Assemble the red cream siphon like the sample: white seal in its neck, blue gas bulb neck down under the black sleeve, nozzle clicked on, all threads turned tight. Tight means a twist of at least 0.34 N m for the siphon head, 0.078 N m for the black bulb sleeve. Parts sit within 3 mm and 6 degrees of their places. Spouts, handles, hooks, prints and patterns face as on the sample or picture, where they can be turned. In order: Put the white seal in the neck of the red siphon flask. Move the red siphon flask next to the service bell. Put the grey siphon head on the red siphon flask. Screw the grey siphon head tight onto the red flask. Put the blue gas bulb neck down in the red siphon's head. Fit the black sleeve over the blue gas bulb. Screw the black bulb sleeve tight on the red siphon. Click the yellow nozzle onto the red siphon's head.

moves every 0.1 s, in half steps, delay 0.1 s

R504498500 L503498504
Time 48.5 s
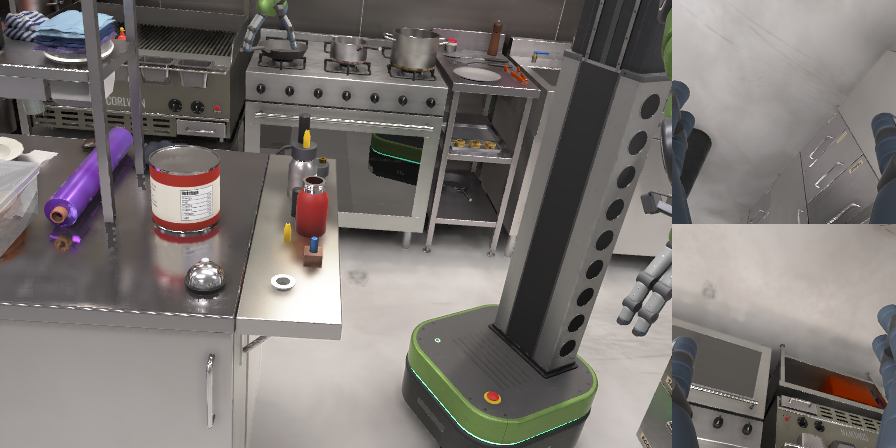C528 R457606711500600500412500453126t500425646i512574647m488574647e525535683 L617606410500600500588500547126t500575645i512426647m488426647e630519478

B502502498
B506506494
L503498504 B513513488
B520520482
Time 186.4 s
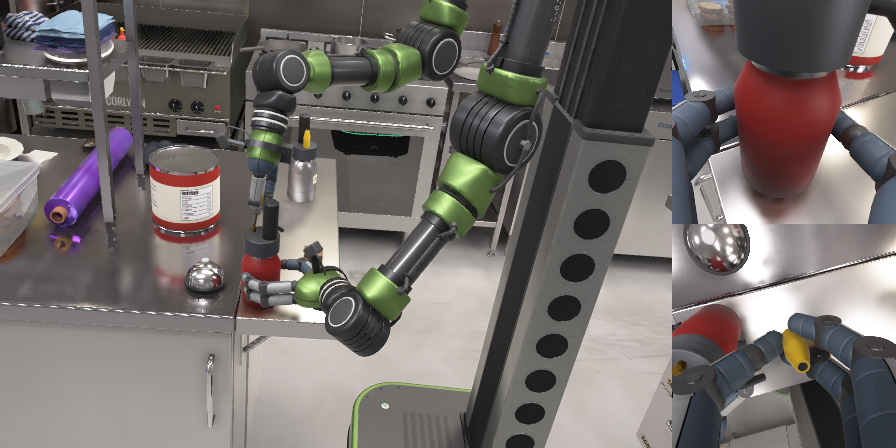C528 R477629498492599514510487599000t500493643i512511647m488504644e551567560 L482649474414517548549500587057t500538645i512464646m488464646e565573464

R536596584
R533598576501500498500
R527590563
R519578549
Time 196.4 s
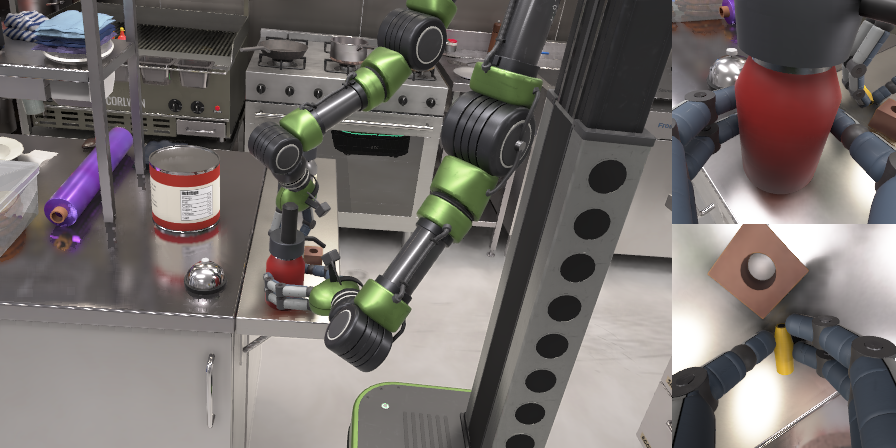C528 R491659516497600496437495423008t500486644i512510646m488512647e541560551 L492649474427517566567500574058t500539646i512463647m488463647e561572459

Rt500511496i500491496m500490496 Lt500485497i500511498m500511498
Rt500519491i500484493m500483492 Lt500476494i500518496m500519496
Rt500527485i500478489m500476488 Lt500468490i500524494m500525494
R502496501 Lt500469491
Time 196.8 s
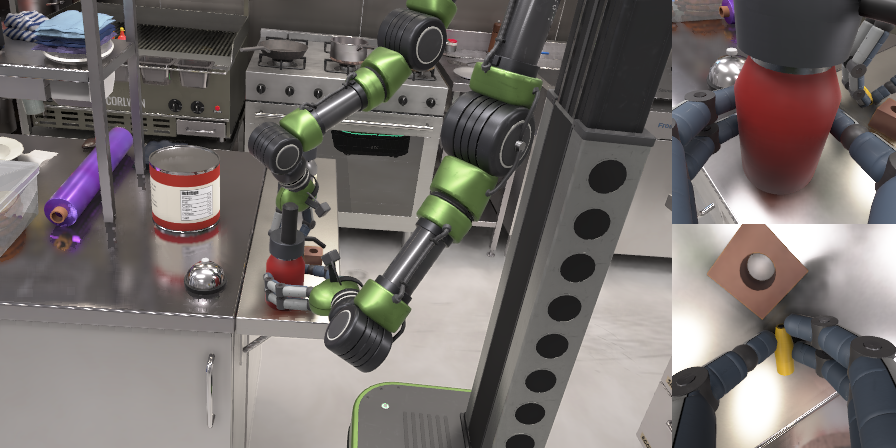C528 R491659516497600496437495423006t500487644i512509646m488512646e541560551 L492649474427517566567500574057t500538645i512463646m488463646e561572459

R502490501 Lt500471492m500524495
Rt500524487i500480490m500477489 Lt500472493i500523495m500523495
R501492503t500519491i500485493m500482492 Lt500473493i500522495
Rt500518492i500486493m500483492 Lt500474493m500522495
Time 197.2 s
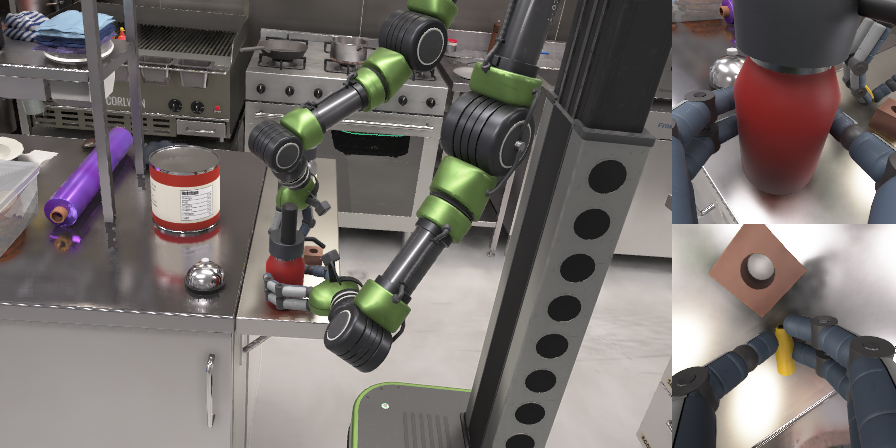C528 R491658515497600496437495423005t500488644i512508646m488512646e541561552 L492650474427517566567500574057t500538645i512463646m488463646e561572459

hold
R502498501
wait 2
R502486501502502505500
R504474500504504509500
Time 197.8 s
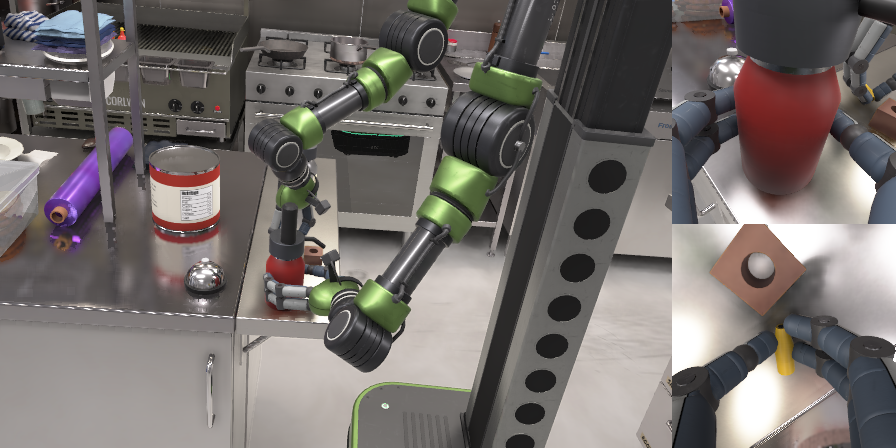C528 R491658516497600496437495423006t500487644i512509646m488512646e542561552 L492650474427517566567500574057t500538645i512463646m488463646e561572459

R510464499508506514500
R516464493509506517500
R523470488510508519500
R530478482510508519500
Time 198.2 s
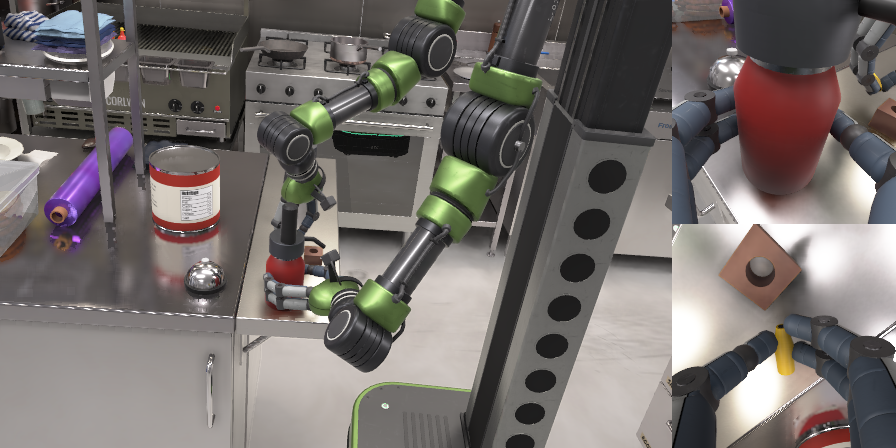C528 R492653515489599501435493425006t500487644i512509646m488512646e547564554 L492650474427517566567500574057t500538645i512463646m488463646e561572459

R536488481509508517500
R537492479510506515500
R538498477508506514500
R538500477507504513500
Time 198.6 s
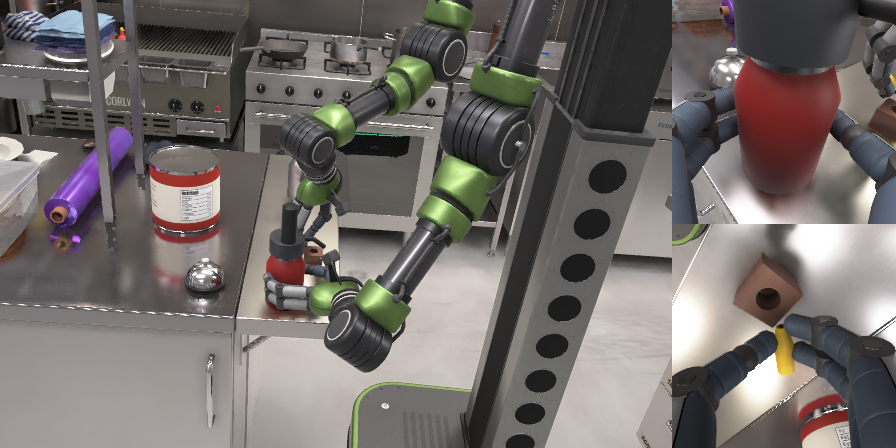C528 R498651512479598507432491427006t500487644i512509646m488512646e553566554 L492650474427517566567500574057t500538645i512463646m488463646e561572459

R538504477
R537506479
R533510482
R527512485
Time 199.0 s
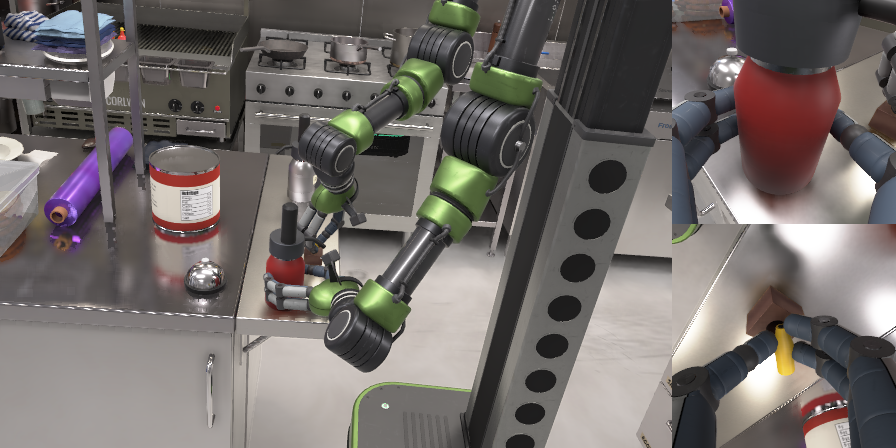C528 R503651508475596510432489428006t500487644i512509646m488512646e556566553 L492650474427517566567500574057t500538645i512463646m488463646e561572459

R518510492
hold
hold
hold
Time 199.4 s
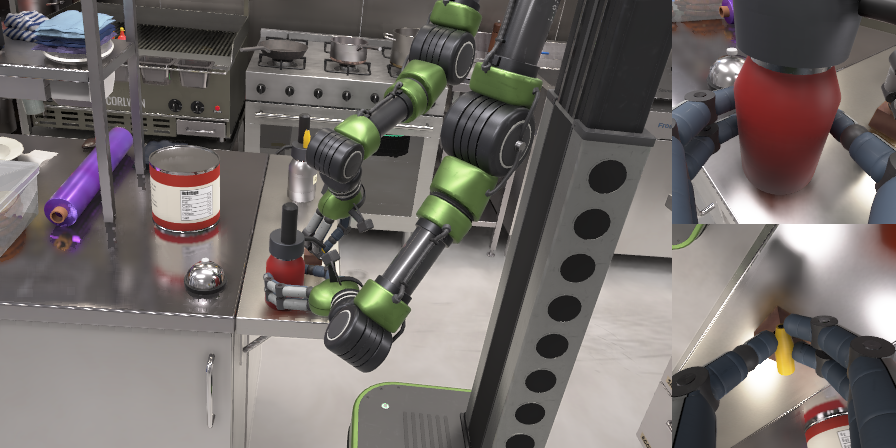C528 R506653506475596510432489428006t500487644i512509646m488512646e557566552 L492650474427517566567500574057t500538645i512463646m488463646e561572459

hold
R499500502t500513495i500490496m500486494
R499502502t500509497i500493497m500489496
R499504502500502500500t500506498i500495498m500492497
R499506502t500505498i500496498m500493497
R498508503t500504499
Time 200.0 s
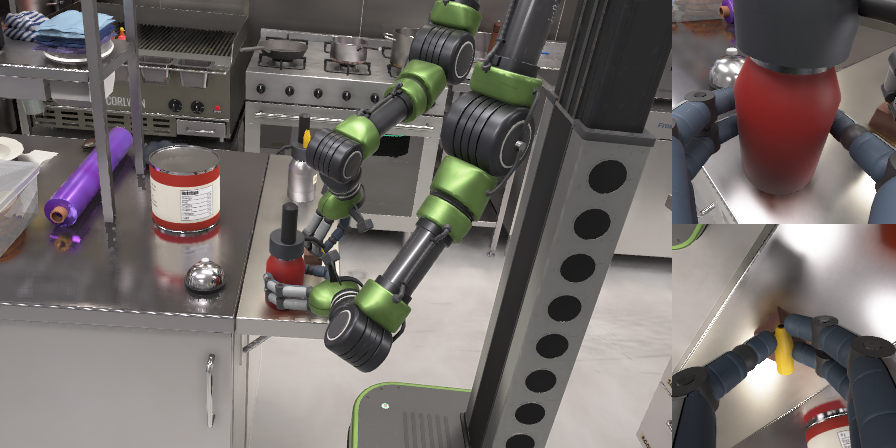C528 R506653506475596510432490428007t500487644i512509646m488512647e556566552 L492650474427517566567500574057t500538645i512463646m488463646e561572459

R496510503i500496498m500493497
Rt500503500i500497499m500494498
Rt500502500
Rt500501500i500498499m500495498
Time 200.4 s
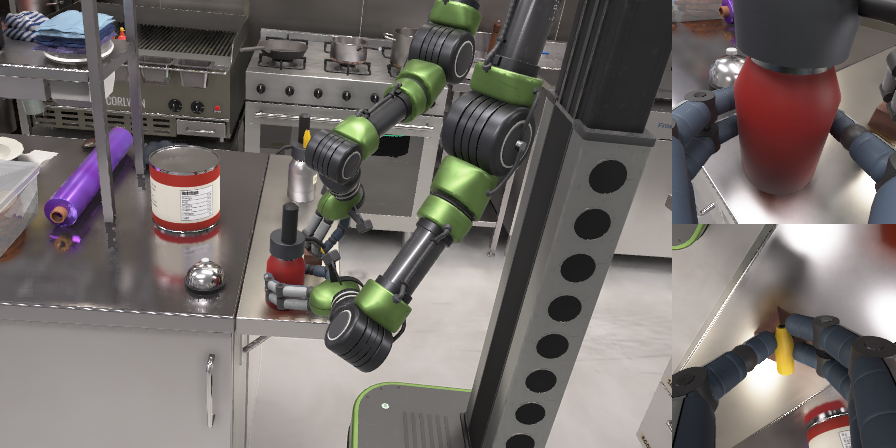C528 R506653506475596510431490428007t500486644i512510646m488512647e556566551 L492649474427517566567500574057t500538645i512463646m488463646e561572459

Rt500501501
R498510503
Rt500501501
R500508504i500498500
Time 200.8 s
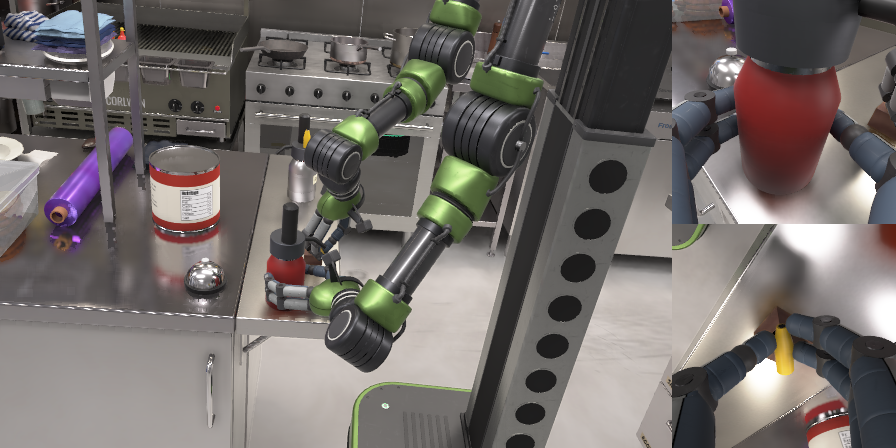C528 R506653506476596510431490428008t500486644i512510646m488512647e556566551 L492649474427517566567500574057t500538645i512463646m488463646e561572459

R501502503
R503498502m500496499
Rt500500501
R503502502
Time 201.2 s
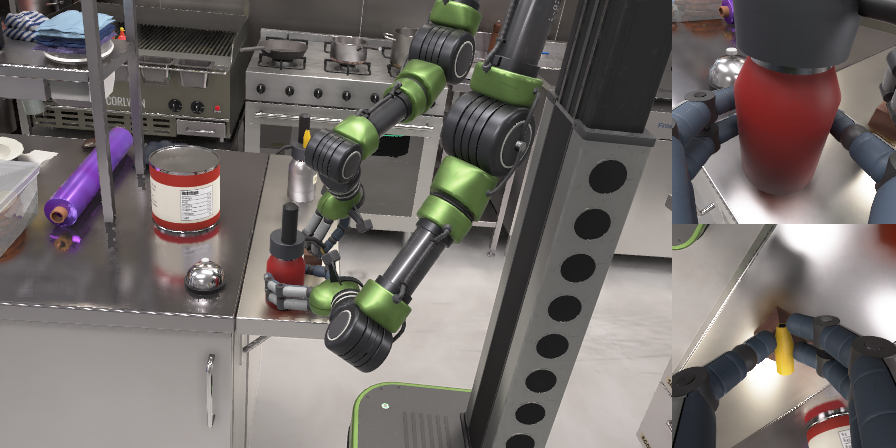C528 R506653506475596510431490428008t500486645i512510647m488513647e556566552 L492650474427517566567500574057t500538645i512464646m488463646e561572459

R503504502
R503508504
R503510504
R501512503
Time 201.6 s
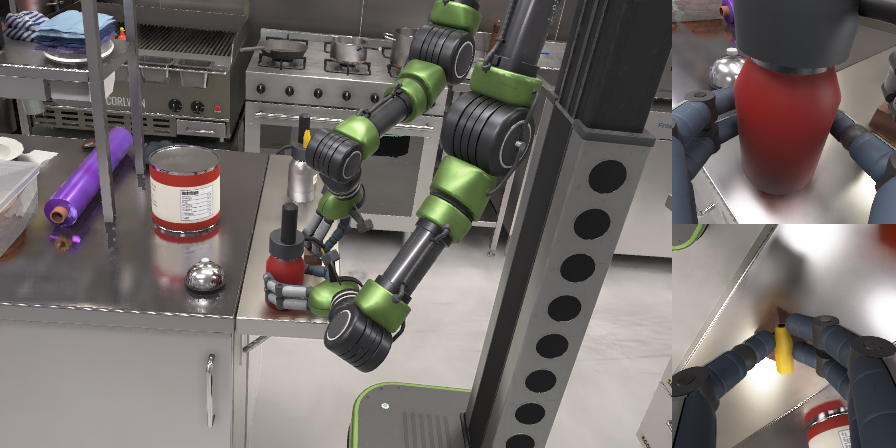C528 R506653506475596510431490428009t500485645i512510647m488512647e556566552 L492650474427517566567500574057t500538645i512464646m488463646e561572459

hold
hold
hold
Rt500506498i500498499m500496499
Rt500516493i500490495m500488495
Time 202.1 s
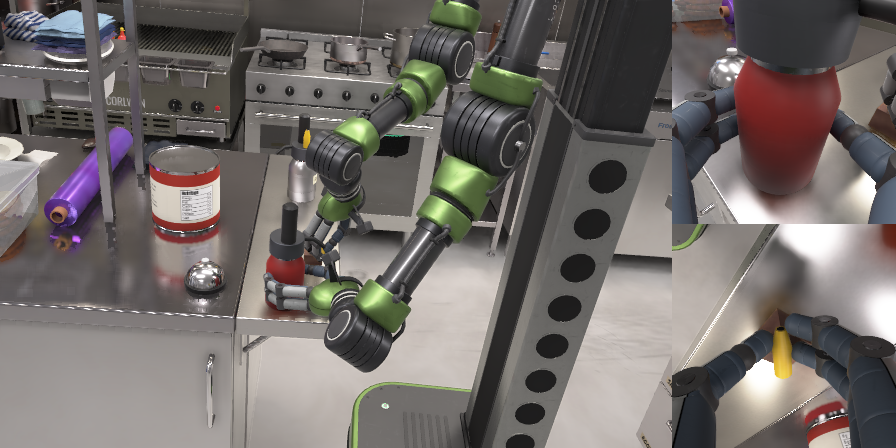C528 R506654506475596510431490428009t500484646i512509647m488512646e556566552 L492650474427517566567500574057t500538645i512464646m488463646e561572459

Rt500526486i500482491m500480491
R501502503t500531481i500478488m500475487
R501496503t500530482m500476488
R501490503i500480489
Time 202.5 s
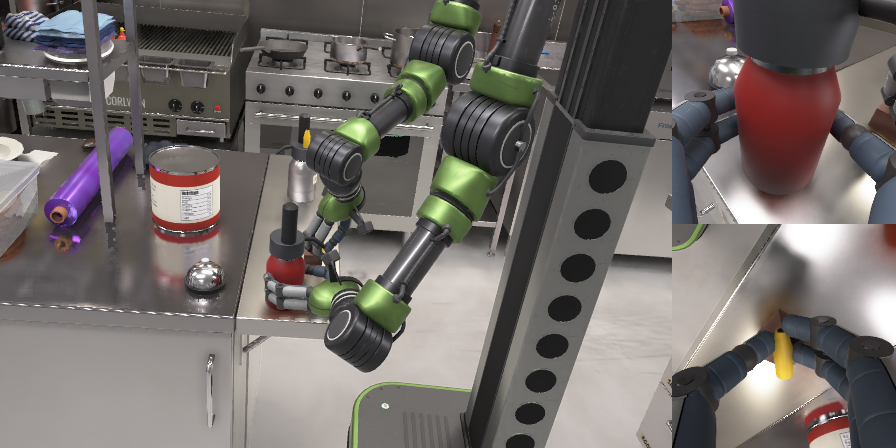C528 R506654506475596510431490428005t500487644i512507645m488511645e556566552 L492650474427517566567500574057t500538645i512464646m488463646e561572459

R499488502
hold
Rt500526486i500481491m500477489
Rt500521490i500485493m500481492
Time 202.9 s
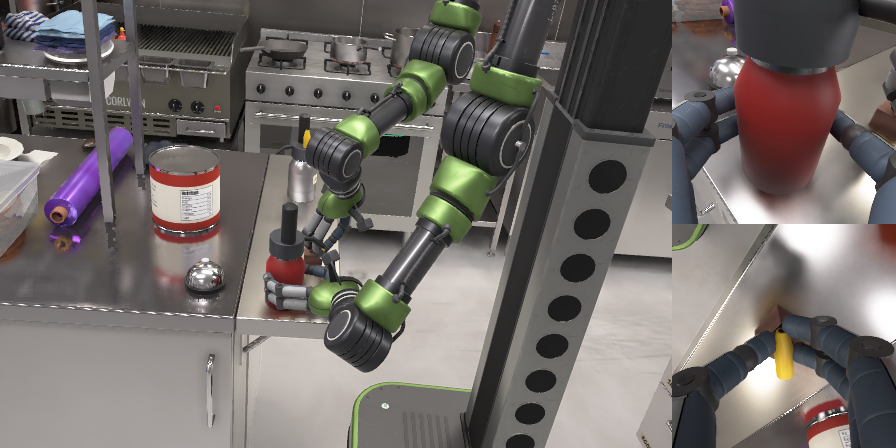C528 R506652506475596510431490428005t500487644i512508645m488511646e556566552 L492650474427517566567500574057t500538645i512464646m488463646e561572459

Rt500520490i500486493m500482492
hold
R501498498498500499500i500486493
R497494496492502498500
R496490491483506493500
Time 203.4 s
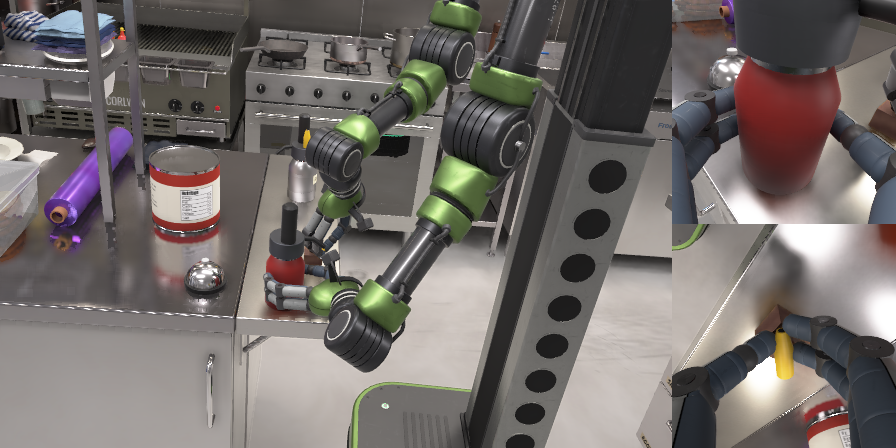C528 R506652506475596510431490428006t500487644i512508646m488511646e557566552 L492650474427517566567500574057t500538645i512464646m488463646e561572459

R491484488472510489500
R488478484464514487500
R486472483460514485500
R485468485458514486500
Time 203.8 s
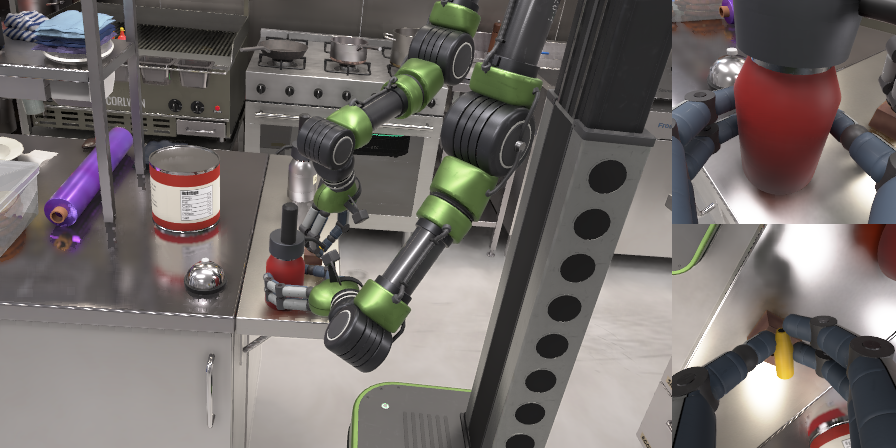C528 R505650504480598498427484433006t500487644i512508646m488511646e557567556 L492650474427517566567500574057t500538645i512464646m488463646e561572459

R484466487456514485500
R484464487456514485500
R485464490456514485500
R487462490455514486500
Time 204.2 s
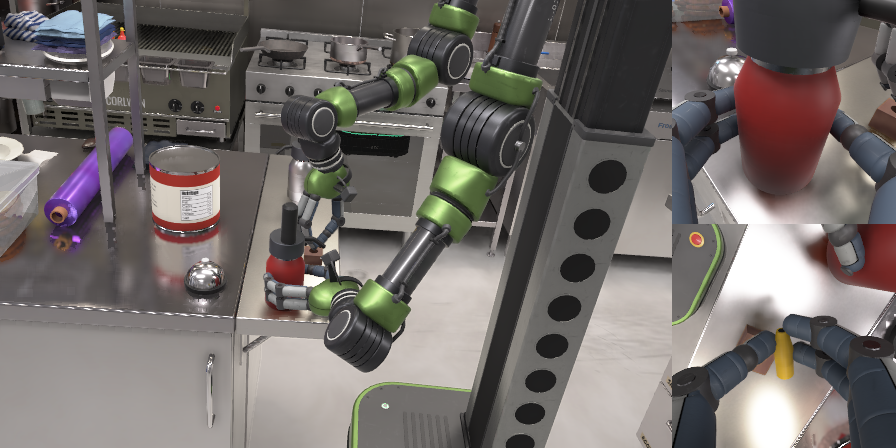C528 R502645500488596476420476445006t500487644i512508646m488511646e557569562 L492650474427517566567500574057t500538645i512464646m488463646e561572459

R486462492455514486500
R488462493455514486500
R486460492454514488500
R488460493454514488500
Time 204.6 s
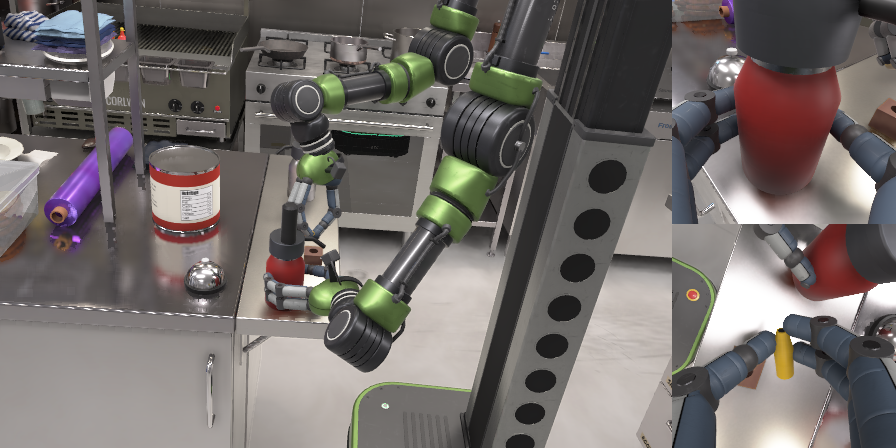C528 R500638498493588453414470458006t500487644i512508646m488511646e558570567 L492650474427517566567500574057t500538645i512464646m488463646e561572459

R488460493454514488500
R486460492454514488500
R489460491454514488500
R487462490454514488500
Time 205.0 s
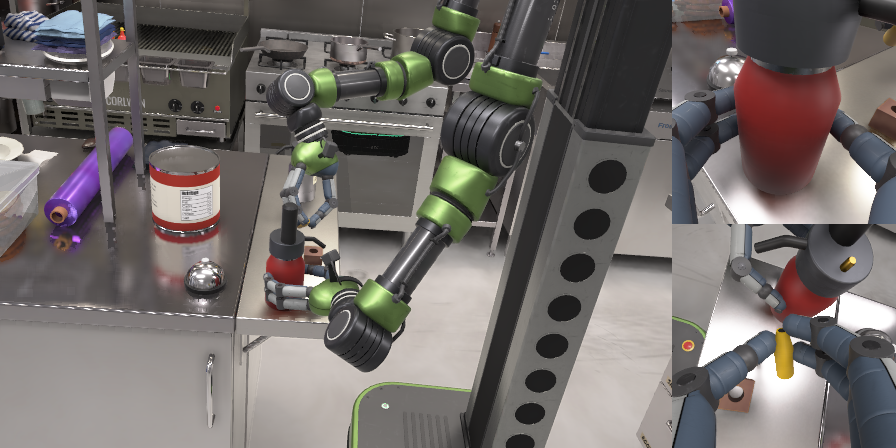C528 R497632496494573432409467474006t500487644i512508646m488511646e560571571 L492650474427517566567500574057t500538645i512464646m488463646e561572459

R488462489455514491500
R488464489455516491500
R488466489455518491500
R487468486456518489500
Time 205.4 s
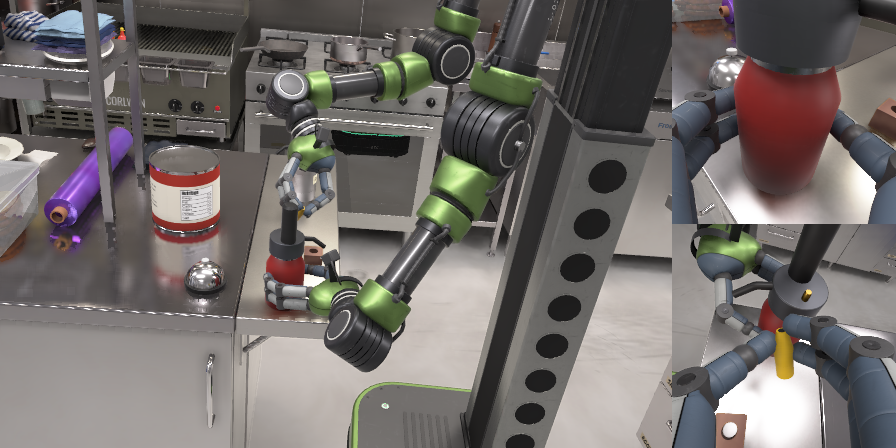C528 R495625494491553416406468490006t500487644i512508646m488511646e561571573 L492650474427517566567500574057t500538645i512464646m488463646e561572459

R486470483457518487500
R488472480457520487500
R488476477457522487500
R492482473459522487500
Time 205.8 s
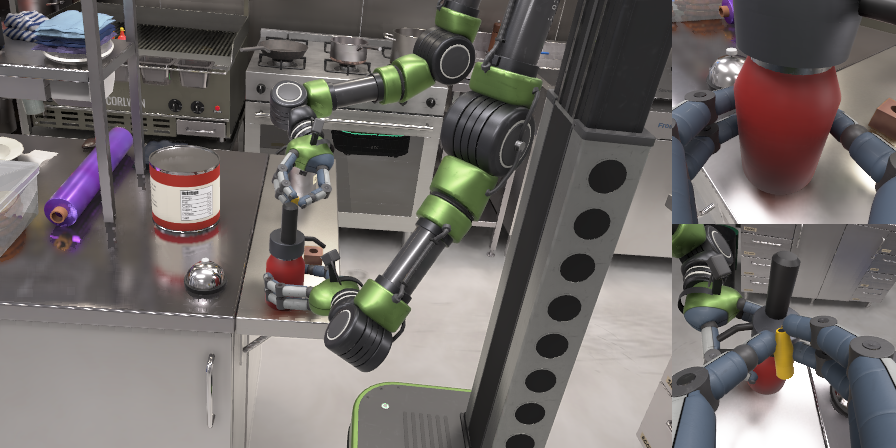C528 R492619491484532406404474507006t500487644i512508646m488511646e561572574 L492650474427517566567500574057t500538645i512464646m488463646e561572459

R492490468460522485500
R496496466466522483500
R501504466470522484500
R503506470478518486500
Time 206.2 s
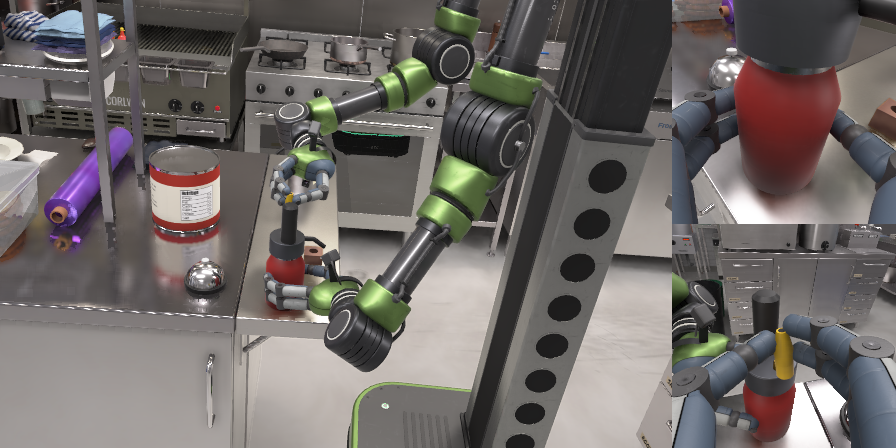C528 R491617486474512404404486524006t500487644i512508646m488511646e560571573 L492650474427517566567500574057t500538645i512464646m488463646e561572459

R505508475485512490500
R504506484492508493500 L501502503
hold
hold
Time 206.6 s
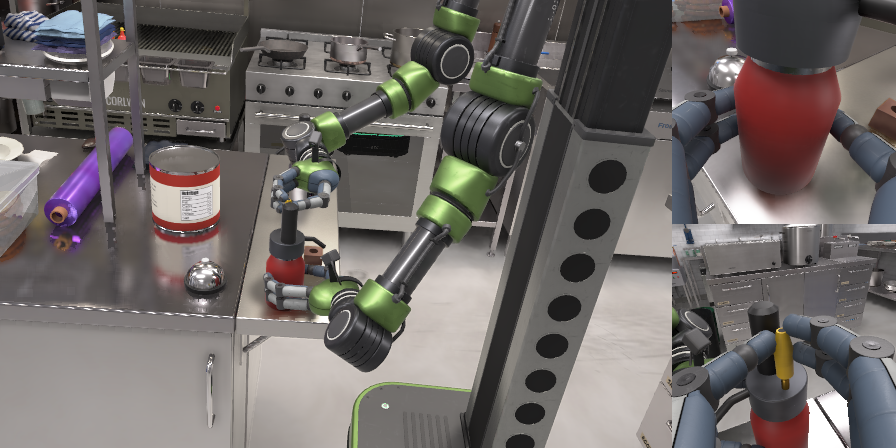C528 R491618481466504406406496533006t500487644i512508646m488511646e560571572 L492650474427517566567500574057t500538645i512464646m488463646e561572459

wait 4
R503498499
hold
hold
hold
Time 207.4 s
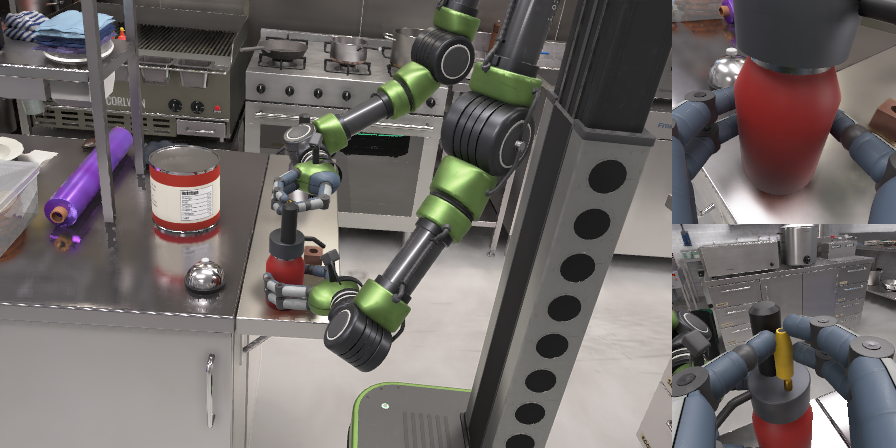C528 R491618480466504406406496534006t500487644i512508646m488511646e560571572 L492650474427517566567500574057t500538645i512464646m488463646e561572459

R499500502498500499500
R499502502
R498504503
R498506503
hold
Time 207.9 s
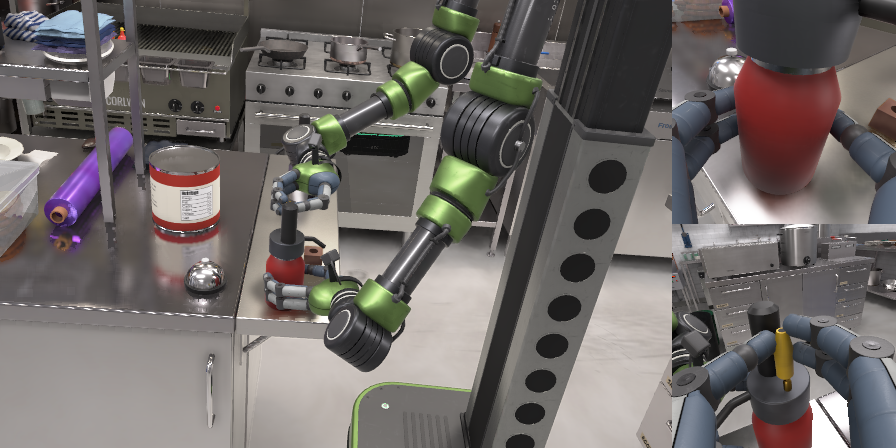C528 R490618480466503406406497534006t500487644i512508646m488511646e559571572 L492650474427517566567500574057t500538645i512464646m488463646e561572459

hold
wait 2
R502500501
R502502501 Lt500474494
R501504503
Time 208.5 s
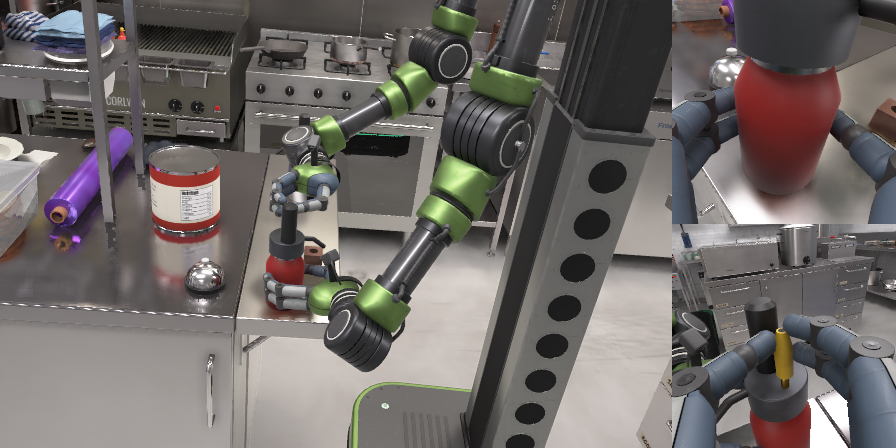C528 R490619481466503406406497534006t500487644i512508646m488511646e559571571 L492650474427517566567500574057t500538645i512464646m488463646e561572459

R501504503
R503506502
R503506502
R503508502
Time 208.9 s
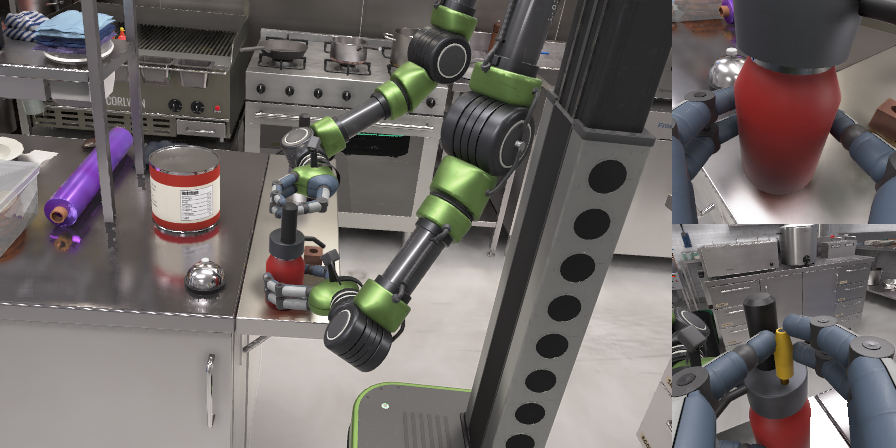C528 R490620481466503406406497534006t500487644i512508646m488511646e558571571 L492650474427517566567500574057t500538645i512464646m488463646e561572459

R503510502i500487494m500481491
R503510502t500523488i500484492m500479489
Rt500526486i500482491m500476488
Rt500528483i500479489m500474486
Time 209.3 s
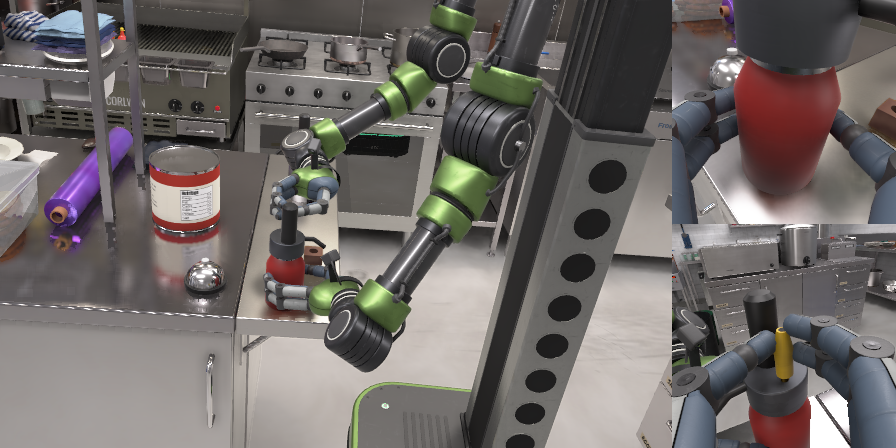C528 R490620481466503406406497534006t500487644i512508646m488511646e557570571 L492649474427517566567500574057t500538645i512464646m488463646e561572459

hold
Rt500528484
hold
R503510504
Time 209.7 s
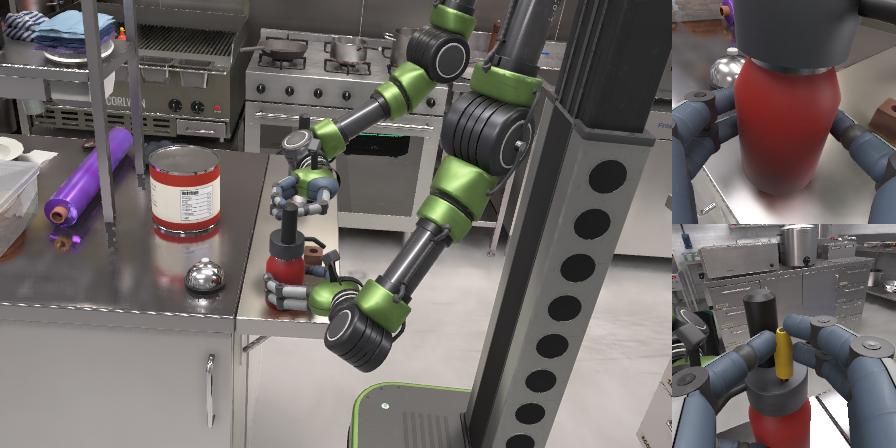C528 R490620481466503406406497534005t500487644i512508646m488511646e557570571 L492649474427517566567500574057t500538645i512464646m488463646e561572459

R504516505
R504522505
R505526507
R505530507
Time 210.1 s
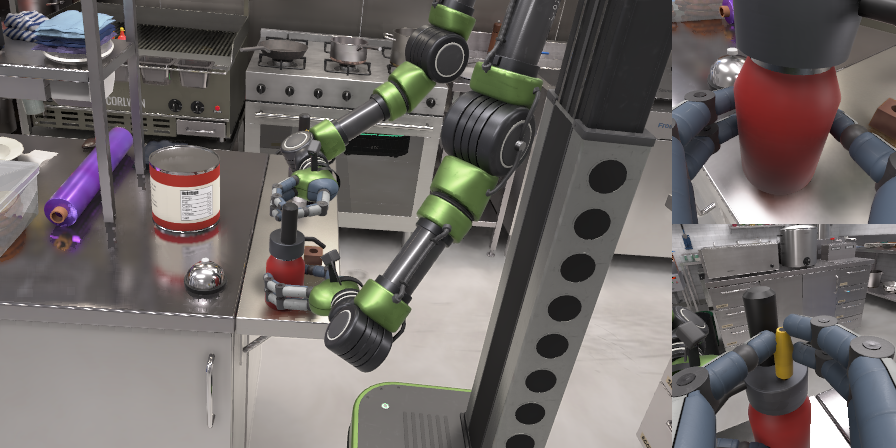C528 R490621481466502406406497534005t500487644i512508646m488511646e556570570 L492649474427517566567500574057t500538645i512463646m488463646e561572459

R507532508504500497500i500477488m500476488
R507532508
R506526506
hold
